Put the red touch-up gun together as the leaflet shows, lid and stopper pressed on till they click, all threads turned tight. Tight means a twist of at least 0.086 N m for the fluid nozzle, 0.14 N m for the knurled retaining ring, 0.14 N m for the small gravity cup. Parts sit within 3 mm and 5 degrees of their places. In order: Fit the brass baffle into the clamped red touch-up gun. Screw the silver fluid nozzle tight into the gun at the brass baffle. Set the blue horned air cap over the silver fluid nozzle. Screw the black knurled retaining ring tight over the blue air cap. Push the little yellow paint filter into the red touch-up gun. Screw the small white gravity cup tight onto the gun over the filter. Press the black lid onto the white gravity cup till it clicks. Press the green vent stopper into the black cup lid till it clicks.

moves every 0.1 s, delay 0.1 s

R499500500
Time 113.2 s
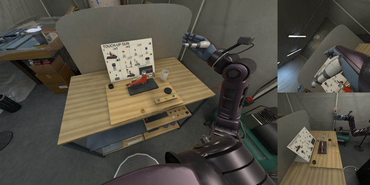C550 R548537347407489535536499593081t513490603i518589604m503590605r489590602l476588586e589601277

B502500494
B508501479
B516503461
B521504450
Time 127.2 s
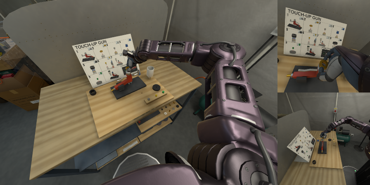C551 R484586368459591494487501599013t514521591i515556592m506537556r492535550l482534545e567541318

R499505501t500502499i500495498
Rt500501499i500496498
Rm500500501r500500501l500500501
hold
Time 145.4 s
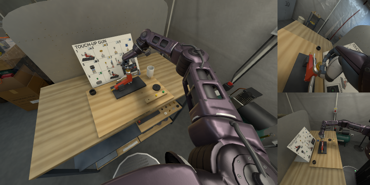C551 R484587368487599491402486485005t515526590i515549592m505538553r491536547l482535543e549548323

hold
hold
R499499499
R499499500
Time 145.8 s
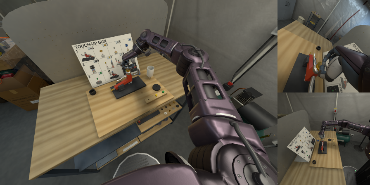C551 R484587368487599491402486485005t515526590i515549592m505538553r491536547l482535543e549548323

R498499499
R498499498
R499499497
hold
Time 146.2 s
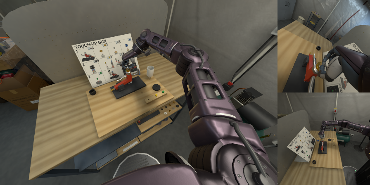C551 R484586368487599491402486485005t515525590i515549592m505538553r491536547l482535543e549548323

R500499498
R501499498
R501499499
R501499500
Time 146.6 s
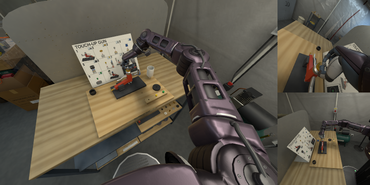C551 R484586368487599491402486485005t515525590i515549592m505538553r491536547l482535543e549548323

R500500500
R499500500
hold
R498499499
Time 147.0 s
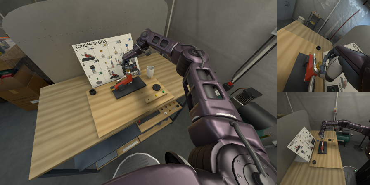C551 R484586368487599491402486485005t515525590i515549592m505538553r491536547l482535543e549548323

R498500498
hold
hold
R500500498
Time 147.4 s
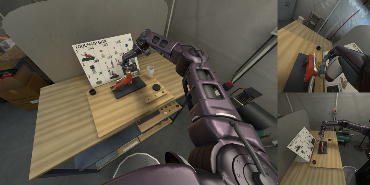C551 R484587368487599491402486485005t515525590i515549592m505538553r491536547l482535543e548548323

hold
hold
hold
R499497499
R499494499
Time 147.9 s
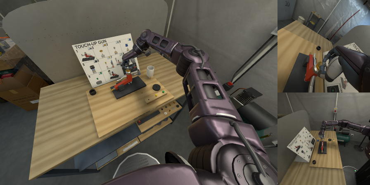C551 R484587368487599491402486485005t515525590i515549592m505538553r491536547l482535543e549548323

hold
R499497498
Rt499505499i501494496
hold
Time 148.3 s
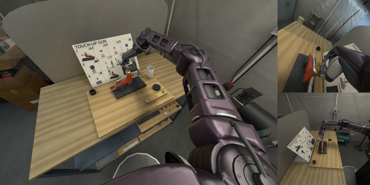C551 R484585368487599491402486485006t514525591i515549592m505538553r491536547l482535543e549547323

hold
R500500499
R500501498
R499503498
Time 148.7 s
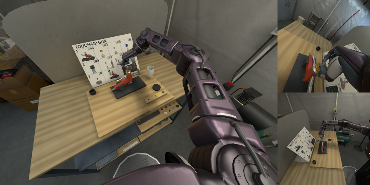C551 R484585368487599491402486485006t514525591i515549592m505538553r491536547l482535543e549547323

R499504498
R499503499
hold
hold
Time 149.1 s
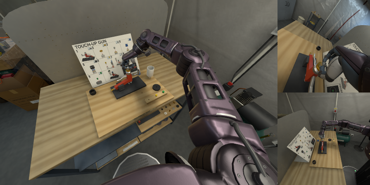C551 R484587368487599491402486485006t514525591i515549591m505538553r491536547l482535543e549548323

R499499499
hold
hold
hold
R499499498
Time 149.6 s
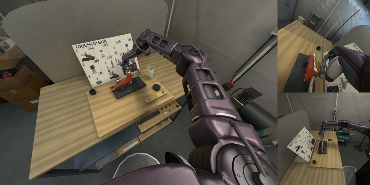C551 R484587368487599491402486485006t514525591i515549591m505538553r491536547l482535543e549548323

hold
R500499498
hold
hold
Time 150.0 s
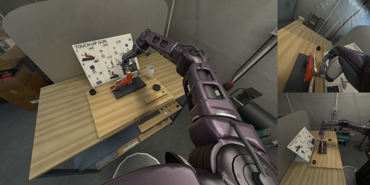C551 R484586368487599491402486485006t514525591i515549591m505538553r491536547l482535543e549548323

R500499499t501506498i501495497
hold
R499499500
hold
R498500499
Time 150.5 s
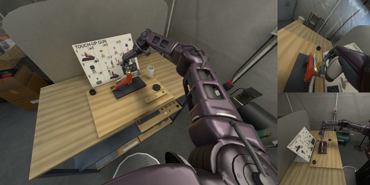C551 R484586368487599491402486485005t514526591i515549591m505538553r491536547l482535543e549548323

R499500498
hold
R500500498
hold
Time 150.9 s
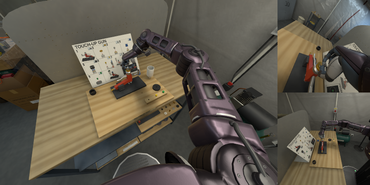C551 R484587368487599491402486485005t514526591i515549591m505538553r491536547l482535543e549548323

hold
R499500499
R498499500
R498499499
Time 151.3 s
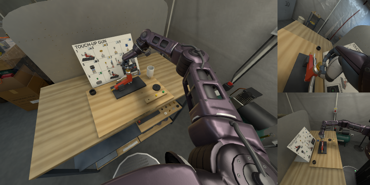C551 R484587368487599491402486485005t514526591i515549591m505538553r491536547l482535543e549548323

R498499498
R499499497
hold
R500499498
